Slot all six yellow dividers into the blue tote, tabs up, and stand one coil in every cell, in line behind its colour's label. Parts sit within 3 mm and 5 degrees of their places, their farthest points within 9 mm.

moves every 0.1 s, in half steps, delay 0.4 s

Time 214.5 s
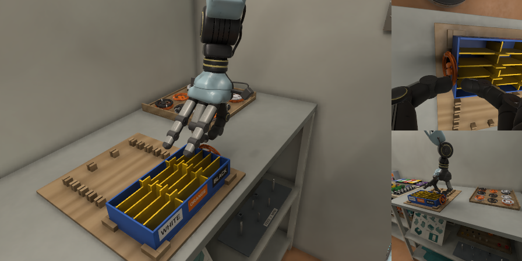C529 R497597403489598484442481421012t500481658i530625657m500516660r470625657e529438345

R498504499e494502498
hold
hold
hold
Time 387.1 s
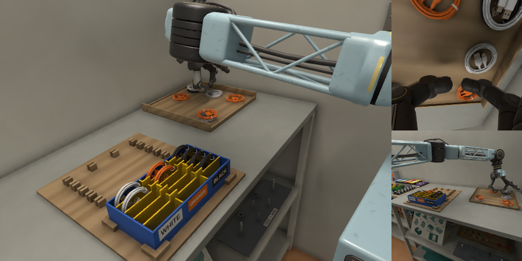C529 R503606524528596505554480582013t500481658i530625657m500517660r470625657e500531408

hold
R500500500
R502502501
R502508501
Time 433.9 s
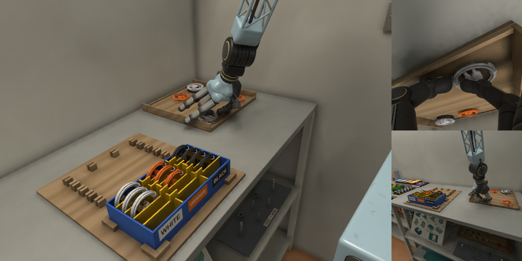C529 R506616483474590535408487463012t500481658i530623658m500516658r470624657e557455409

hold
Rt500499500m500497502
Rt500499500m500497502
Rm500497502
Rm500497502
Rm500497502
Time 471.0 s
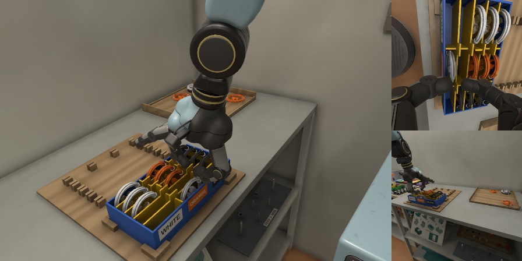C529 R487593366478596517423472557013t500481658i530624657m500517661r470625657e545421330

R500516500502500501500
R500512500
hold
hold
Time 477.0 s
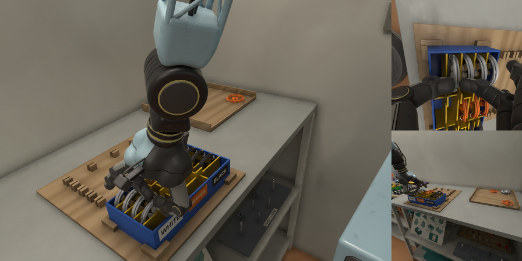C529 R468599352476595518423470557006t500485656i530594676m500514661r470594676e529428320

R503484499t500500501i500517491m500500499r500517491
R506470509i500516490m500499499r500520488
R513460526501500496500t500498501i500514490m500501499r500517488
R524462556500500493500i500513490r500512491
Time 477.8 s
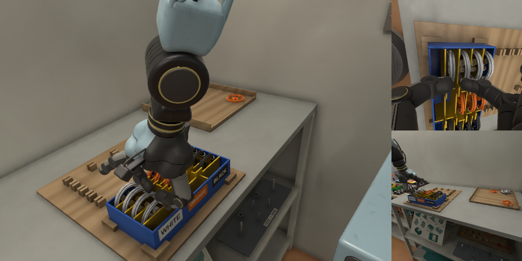C529 R470593355477596518423471556011t500482657i530617663m500516660r470619662e538424325

R546498612502502494500i500501499e500504539
R544502608502500494500e494508540
R542504607502500494500e495510545
R543506606502500494500
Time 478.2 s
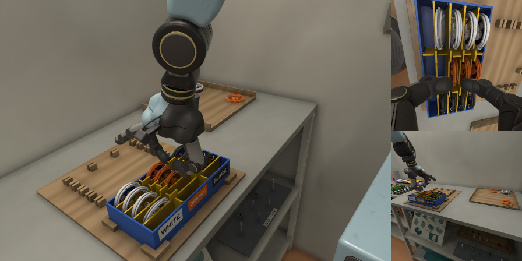C529 R479590376483597518422476557013t500481658i530624658m500517660r470624657e541423335

R544506608501502496500
R547508611501502496500
R546508612502502494500
R546508612
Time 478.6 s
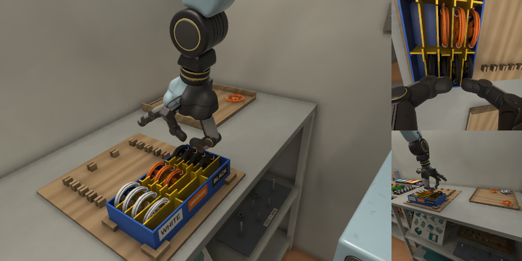C529 R487590397487597518421479557013t500481658i530625657m500517660r470624657e541425345

R544510611502500497500
R546510612502500497500
R546512612502500494500
R544512611502502494500
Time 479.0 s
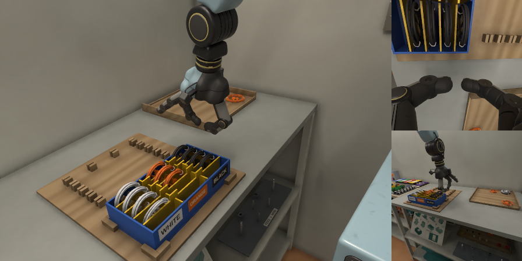C529 R497592420491598518421482558013t500481658i530625657m500517660r470624657e543428359

R544512611
R547512611502502497500
R547512611503500495500
R546516610502500494500
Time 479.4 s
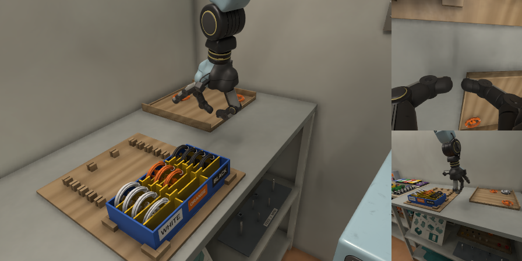C529 R506594442494598518420484558013t500481658i530625657m500517660r470624657e545433373

R544516611
R547518611502502497500
R546518610503502495500
R543518610503500492500
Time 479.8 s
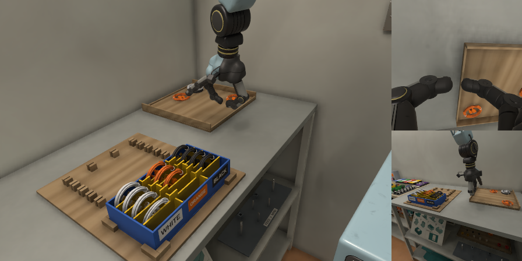C529 R515597465497598519420486558013t500481658i530625657m500517660r470624657e547440387

R543520610503500492500
R545522607502502494500
R541522602502502494500
R534518584503500495500
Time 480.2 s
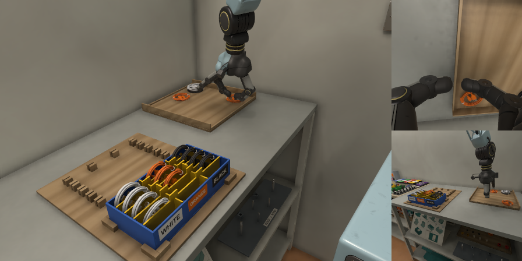C529 R524601487501598519420489559013t500481658i530625657m500517660r470624657e549450400

R522514559503500495500
R513508531
R504502512
hold
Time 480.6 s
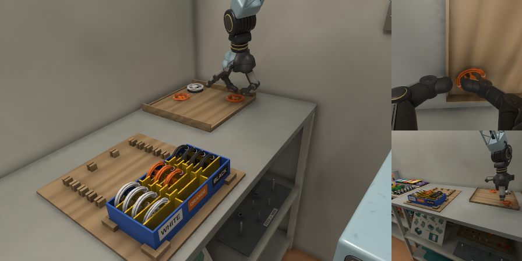C529 R533605509506598519420493560013t500481658i530625657m500517660r470624657e551461412

hold
hold
hold
R501502498
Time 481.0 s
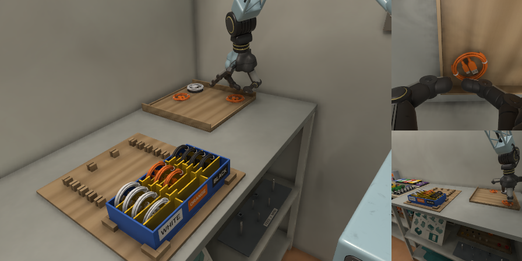C529 R535607515507598520420494560013t500481658i530625657m500517660r470624657e550464415

R501508498
R501516498
R503528499500502500500
R503538499502504501500
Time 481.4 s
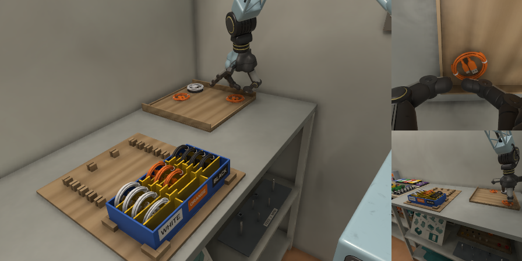C529 R535607515507598520420493560013t500481658i530625657m500517660r470624657e550464415

R502538501
R500530500
R500520500
R500514500
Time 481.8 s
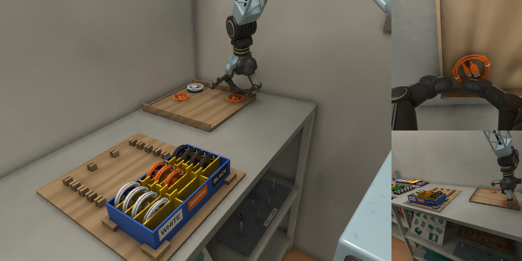C529 R536612515507598520421493561013t500481658i530625657m500517660r470624657e550467416

R500508500
Rm500500501
hold
Rt500499501
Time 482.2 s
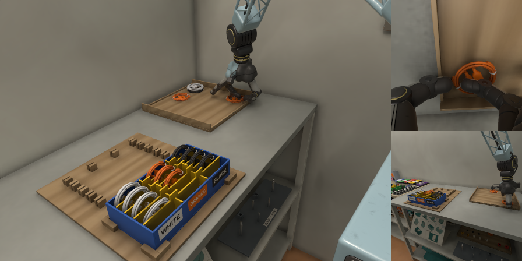C529 R536616515507598521421493561012t500481657i530625657m500517659r470624657e549469418

Rm500501502
Rt500502501m500498502
Rt500504501m500496501
hold
Rt500504500m500496501
Rt500499500m500496501
Rt500500499m500499500
Rt500503498i500496504m500496498r500496503
Rt500506497i500493506m500493496r500493506
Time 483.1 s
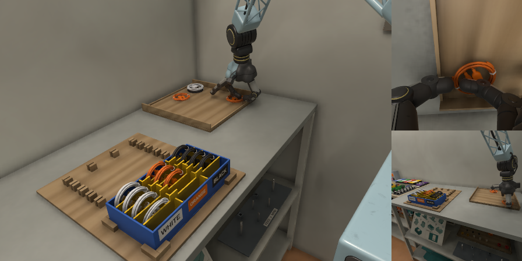C529 R536616515507598521421493561006t500484658i530625657m500513659r470624657e549469418

R501500498t500507497i500493506m500491496r500492506
R501492498497500501500i500492506r500492506
R500478490492500504500t500507496i500492506m500490495r500492506e514488497
R497460476482500512500t500507496i500492506m500489495r500492505
R494452457475498519500t500505497i500492505m500492496r500492505
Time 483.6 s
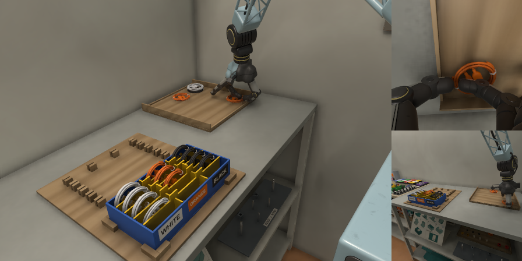C529 R536616515507598521421492561005t500484657i530620661m500513659r470620661e549469418

R491454443470498523500t500506497i500492505m500491496r500492505
R485458426467498523500i500492505m500490494r500492505
R480462410467500523500t500507496i500492505m500489494r500492504
R476466398470500523500i500493504r500492504
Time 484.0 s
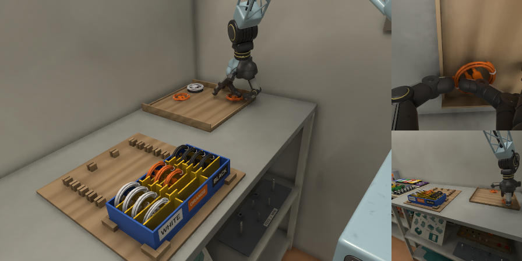C529 R535611511502599513421494561005t500484658i530611668m500513660r470610668e556465418

R476472391470498523500t500508496i500496502m500488494r500493504
R473476389471498521500i500498501r500495503
R474482387472500519500i500498501
R472486386475500519500
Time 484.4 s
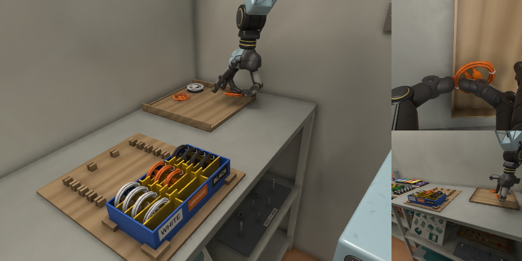C529 R531603495487599493422494562005t500485658i530602673m500513660r470601673e568458416

R473488384475498519500
R473492384475498519500
R473494384473498518500
R471496385473498518500
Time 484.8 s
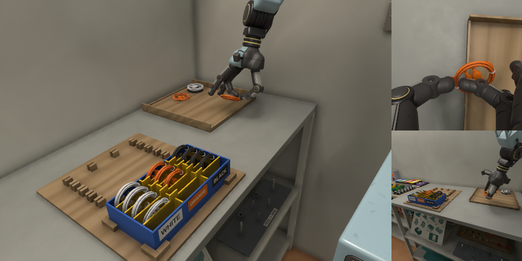C529 R526599473474593475422495562005t500485658i530599675m500513660r470595676e576453412

R471500385475498519500
R471504385474500521500
R471508385472500519500
R471512387471498521500
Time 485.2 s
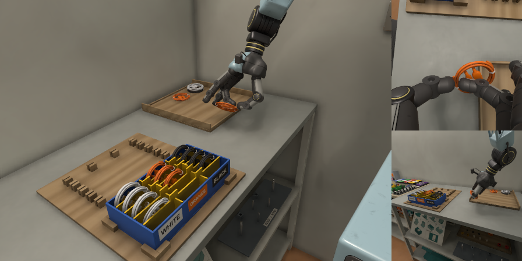C529 R520597449464584461422495562005t500485658i530598675m500513660r470595676e582450410

R470516392470498523500
R474522401467500523500
R476530412467500523500
R477536428470498523500t500507496i500499500m500488492e523590565
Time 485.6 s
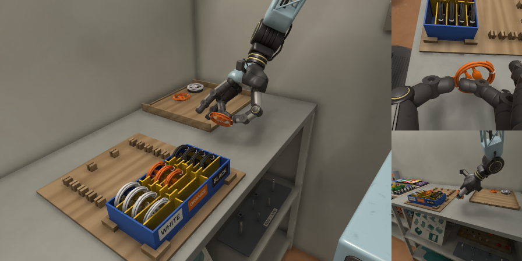C529 R514597426454571447422496563005t500485658i530598675m500513660r470595676e587453413

R482538446474498521500e517590560
R488534465481500513500
R496526485t500506497i500498501m500489494
R498516496m500490494r500499500
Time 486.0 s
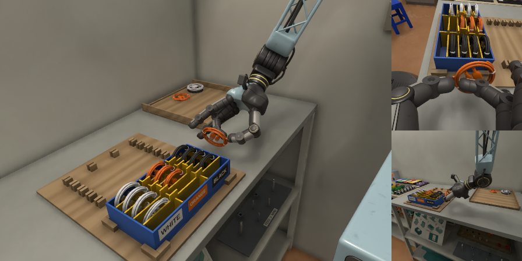C529 R508602407445551434422497563005t500485658i530598675m500513660r470595676e593467424

R500508500t500503498i500497501m500494496
Rt500504498i500499500m500493496r500501500
R501500498m500492495r500501500
Rt500505497m500491495
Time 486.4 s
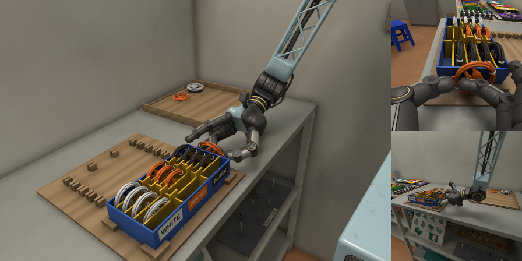C529 R506607401442539429422498563004t500485659i530596676m500512660r470595676e594477431

Rt500506497m500490494
Rt500507496m500489493
Rm500488493
R500502500t500508496
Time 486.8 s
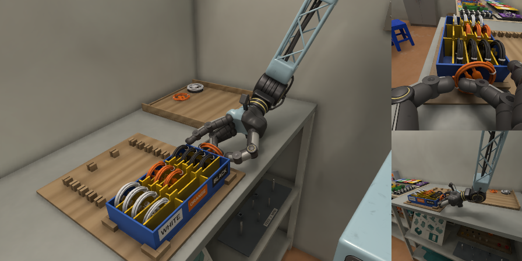C529 R506608401441539429422498563005t500484659i530596676m500512660r470595676e595477431

R500504500r500499500
R500508500m500487492
Rt500504498m500493497
Rt500500499i500499500m500499500r500501500
R498504499t500499500i500499500m500501500
hold
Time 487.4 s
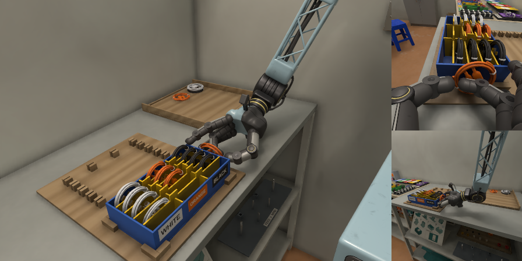C529 R506608401441538429422497563004t500485659i530596675m500512660r470594676e595478431

Rt500498500i500499501m500502500
Rm500502500
Rt500497500m500502500
R498502499t500498500i500498501
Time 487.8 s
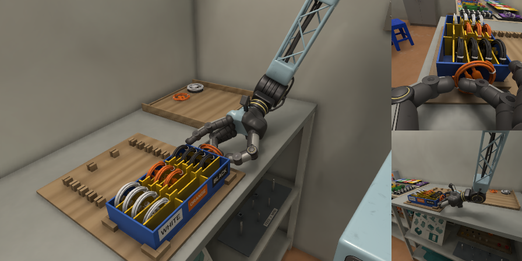C529 R506609401441538429422496563005t500484659i530597675m500513660r470595677e595478431

Rt500497500m500503500
R501502498
R504502501499498497500i500498501
R510500507
R512498514504494498500i500497502
R510494517507490500500
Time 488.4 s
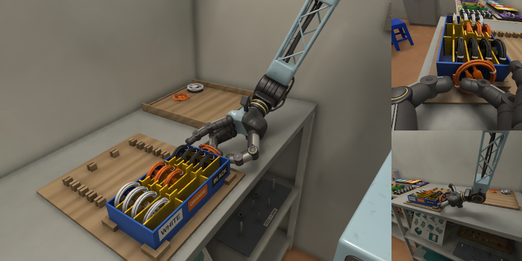C529 R506609401441538429422496563012t500481659i530597675m500516660r470595677e595478431

R505490513515484503500i500499500
R502484511521478505500i500515492r500514492
R500480507524474507500t500501500i500521488r500517490
R495480507526472508500t500501499i500520487r500519489
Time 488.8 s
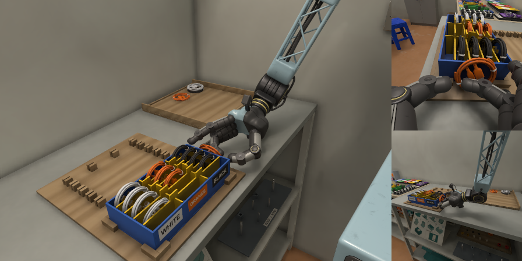C529 R508609402443540428421495561014t500480659i530596676m500517660r470595676e595477430

R495480504526472508500i500514490r500516489
R492480504528472509500i500511491r500512490
R492480502528472509500r500506494
R490480500526472508500i500505496r500505496
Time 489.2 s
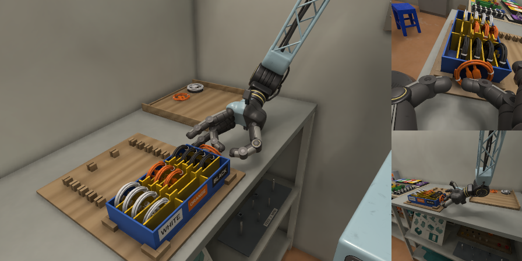C529 R509606404452548427413484547014t500480659i530610668m500517660r470608669e591470427

R488478499527472507500
R488480499527472507500
R488482499528474509500r500505496
R487482498528472509500
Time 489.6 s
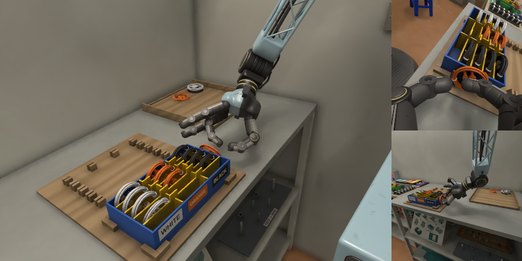C529 R508602405462559428408471524013t500481658i530623658m500517660r470618663e586462421

R485482497528472509500
R483482496527472507500
R485486497527474507500
R486486495526474508500
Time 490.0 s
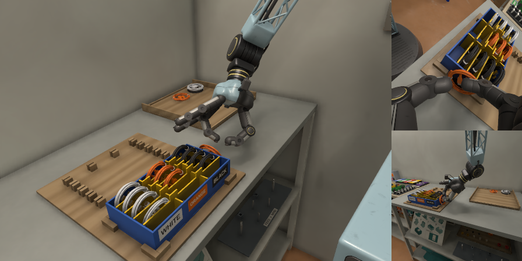C529 R506599405472570434407463500013t500481658i530625657m500517660r470623659e582455414

R486486495528472509500
R486486495528472509500
R486488493528472509500
R489490492526474508500
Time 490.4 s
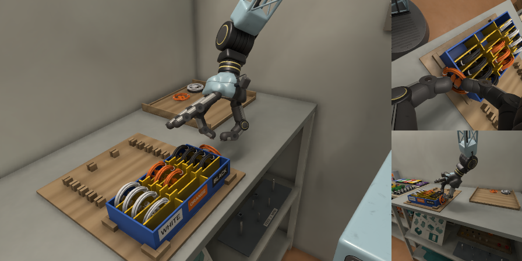C529 R503596405479580444412460475013t500481658i530625657m500517660r470625657e578447407

R490492493526474508500
R490494493529472508500
R490496493528474509500
R493496493526474508500
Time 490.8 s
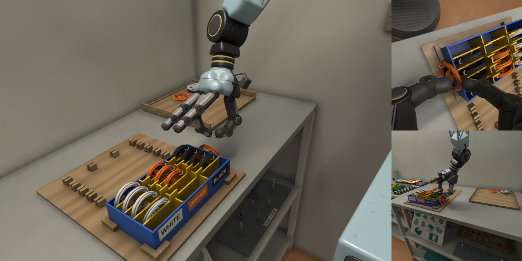C529 R500593404483588456422461451013t500481658i530625657m500517660r470625657e576441399

R495498494521478508500
R496498495517486504500
R498500499509492501500
hold
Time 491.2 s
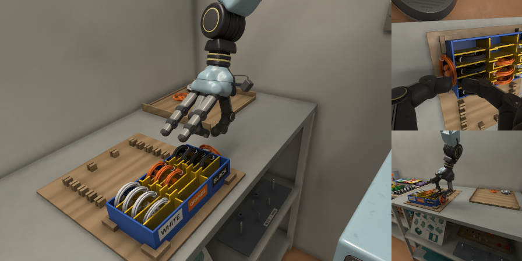C529 R498593403484594471435468431013t500481658i530625657m500517660r470625657e574436392

hold
hold
hold
R499506497504502498500
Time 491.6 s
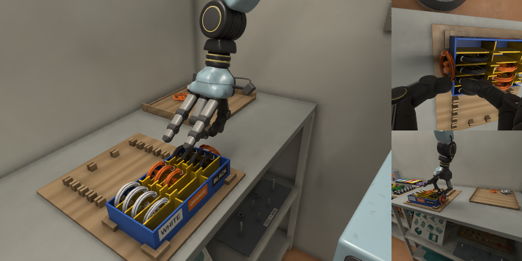C529 R498592402485596479443474422013t500481658i530625657m500517660r470625657e572434389

R499514497508502496500
R498522496512500494500
R499528497513500492500
R499526497509500494500
R499522497
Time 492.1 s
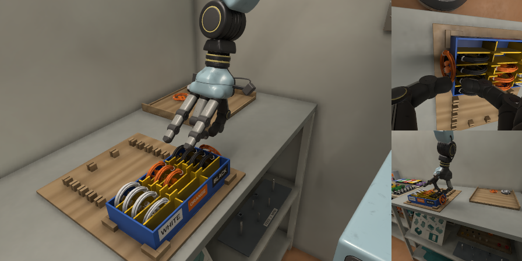C529 R498593402485597480443475422013t500481658i530625657m500517660r470625657e570433387

R502514501501500498500
R502510501
R500504500
hold
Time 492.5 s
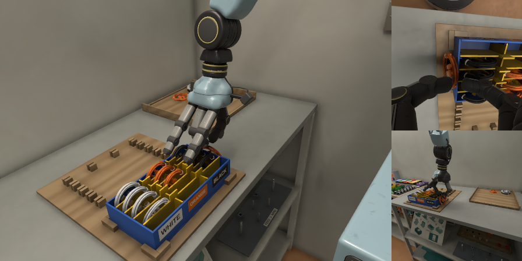C529 R497599402489599487442483420013t500481658i530625657m500517660r470625657e563434386

hold
hold
hold
Rt500503500m500496500
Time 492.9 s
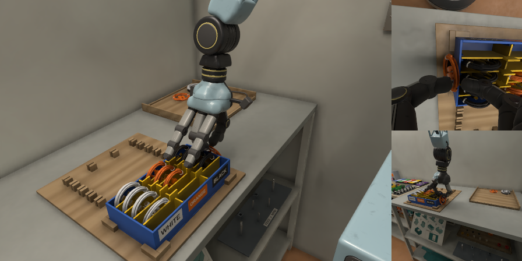C529 R498600402490599487442483420013t500481658i530625657m500517660r470625657e562435387

Rt500505500m500495500
Rm500495500
Rt500504500m500495500
Rt500504500m500495500
Rt500500499m500496498r500499501
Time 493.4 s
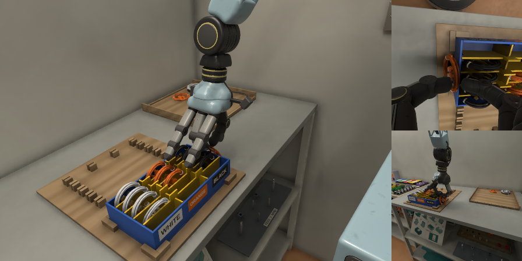C529 R498600402490599487442483420011t500482658i530625657m500516660r470625657e562435387

Rt500502497i500496503m500492494r500495504
Rt500505496i500492507m500488492r500493506
R500498500t500506496i500492507r500493506
R502490504t500507496i500492506m500488493r500492506
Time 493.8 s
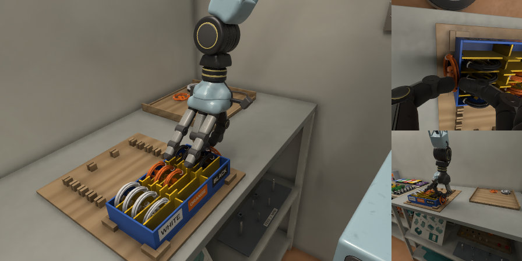C529 R498600402490599487442483420004t500485658i530625657m500513662r470625657e562434387

R504474508i500492506r500492506
R508454510501502498500i500493505r500492506
R507438507501504498500i500492505r500492505
R503430502500510500500i500493505r500492505
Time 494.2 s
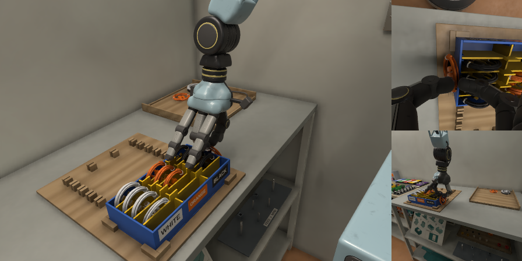C529 R498600402490599487442483420005t500484658i530618663m500512660r470618663e563434386

R501436496499518502500
R497448491499530502500i500495503r500493504
R493460483499536502500i500501499
R490466479499540502500
